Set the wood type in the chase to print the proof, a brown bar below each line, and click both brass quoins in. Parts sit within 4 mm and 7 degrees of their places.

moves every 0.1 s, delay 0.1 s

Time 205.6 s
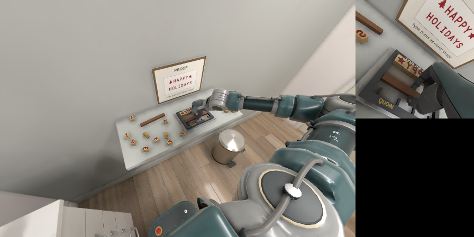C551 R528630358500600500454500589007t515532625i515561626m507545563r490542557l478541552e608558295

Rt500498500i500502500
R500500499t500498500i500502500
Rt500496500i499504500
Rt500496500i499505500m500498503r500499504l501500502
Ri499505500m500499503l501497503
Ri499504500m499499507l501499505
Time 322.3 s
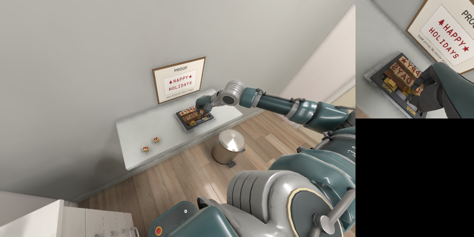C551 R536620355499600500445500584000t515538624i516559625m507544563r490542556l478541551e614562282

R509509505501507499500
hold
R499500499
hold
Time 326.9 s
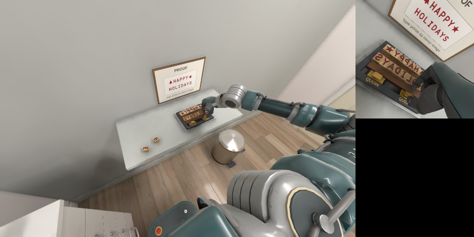C551 R540624357500600500454500589002t515535624i516559625m507543574r490540566l479539559e614562282

Rt500504500i501495500
Rt500505500i501495500
Rt500505500i501495500
Rt500502499i500497499
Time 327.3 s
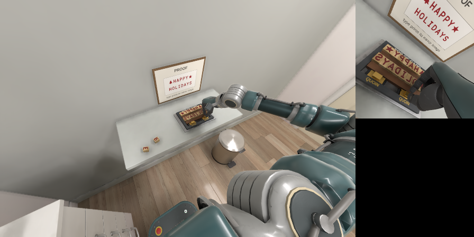C551 R540624357500600500454500589000t515540625i517554626m507543574r490540566l479539559e614562282

R499501498t501507497i501492497m500500499r500500499l500500499
R499503498t501506498i501493498m500500497r500500497l500500497
R500505499i501495499
R500505499t500505499m500500497r500500497
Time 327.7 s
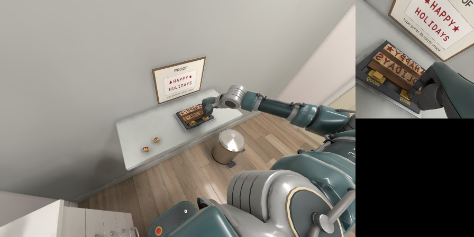C551 R540625357500600500454500589000t515541624i517552626m507543572r490540564l479539557e614561283

R500505499m500500497r500501498l500501498
R500507498t501509497i501491497r500501498
R500509499t501513495i502488495m500500497r500501497l501501498
R500512499t502513496m500500497l501501498
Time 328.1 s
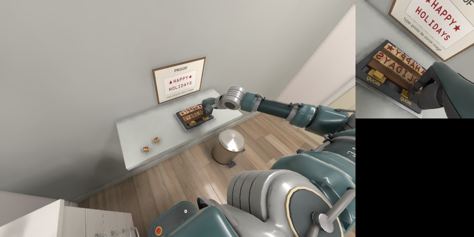C550 R540626358499600501453499588000t514541624i517551626m507543569r490541561l478540555e614561284

R500514499m500500497r500501497l501501498
R501516499m500500497l500501498
R501519499t502512496r500501498
R501521500498500499500m500501498r500501498l500501498
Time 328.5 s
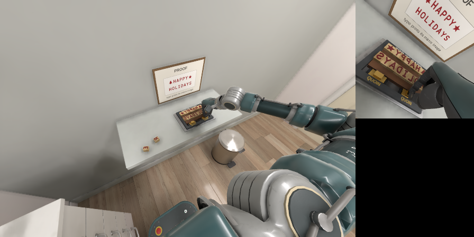C550 R540626358499600502453498588000t514542624i517552626m507543565r490542558l479541552e614561285

R499501502499500500500
R500501501499500499500m500501499
Rm500501499
hold
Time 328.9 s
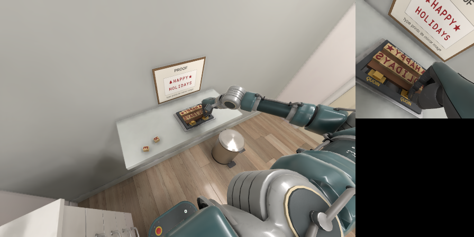C551 R540626358500600501453499588000t515540625i517550625m507545563r490543556l478542551e614561283

hold
hold
R499500498499500500500
R500497498
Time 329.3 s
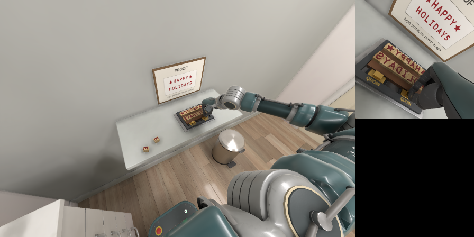C551 R540626357500600500453499588000t515541625i517551625m507545563r490543556l478542551e614561283

R500494499
R499491499
R499493498
hold
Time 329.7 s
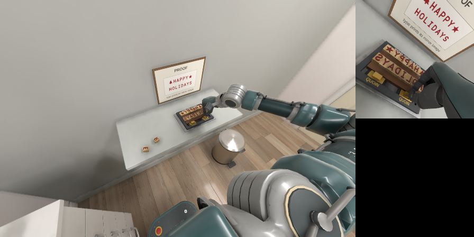C551 R540623357500600500453500588000t515542624i517551625m507545563r490543556l478542551e614561282

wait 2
R499501499
R499503499t501509497i501492497m500500499r499501498l500500499
R500505500500500499500t501504498i500496499m500500501r499500500l500500501
R500506500i500497499m500499503r500499502l500499502
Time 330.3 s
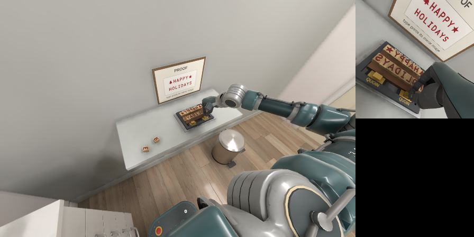C551 R540624357500600500453500588000t515542624i517552626m507545562r490543555l478542550e614561283

R499505499t501503498m500499504r500499503l501499503
R499505498m500499503r500499503l501499503
R500505498t501506498i501495498m500500503
R500507499t501508498i501492497
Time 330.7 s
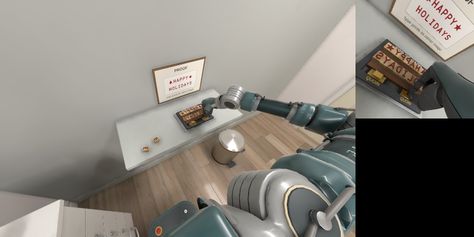C551 R540626357500600500453500588000t514541624i517552626m507544566r490541559l479541554e614561284

R500509499t501510498i501491497m499500500
R500512499t502511497i502490497m500500498r500501499l500500499
R500514499t502512497i502488496m500500497r500501498l500500498
R501517500t503512496m500500497r500501497
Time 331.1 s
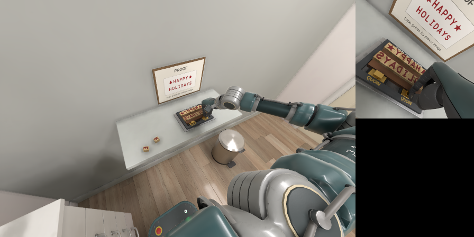C550 R540626358500600501453499588000t514541624i517551626m506544566r490542559l478541554e614561285

R501519500m500501498l500501498
R501522500m500501498r500501498
R501524500
R499502502499500500500t503513496
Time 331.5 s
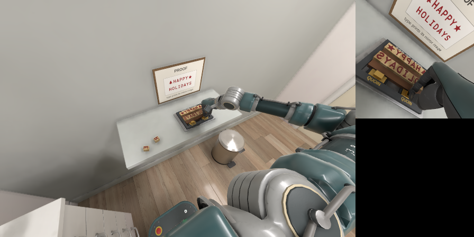C550 R540627359500600502453498588000t513541624i517550625m506545563r490543556l478542551e613560287

hold
hold
hold
R499503499501500500500
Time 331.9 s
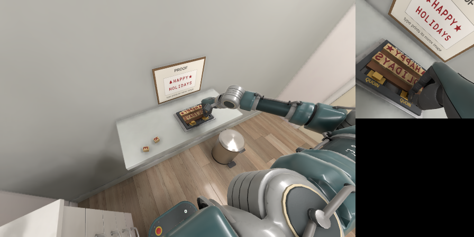C551 R540626358500600501453499588000t513539625i517548625m506545563r490543556l478542551e613560284

hold
R499501500
R499499500
R499496500
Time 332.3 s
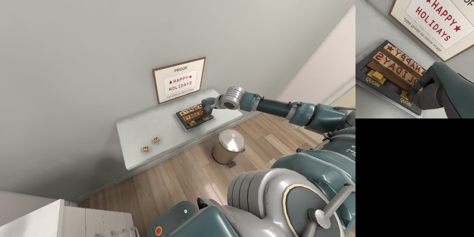C551 R540626358500600501453499588000t513539625i517548625m506545563r490543556l478542551e614560284

R499493500
R499492499t502504500i500502501
Rt502504499i500501500m500499504r500498504l501499503
Rt502506499i500498500m500499507r500498506l501498505
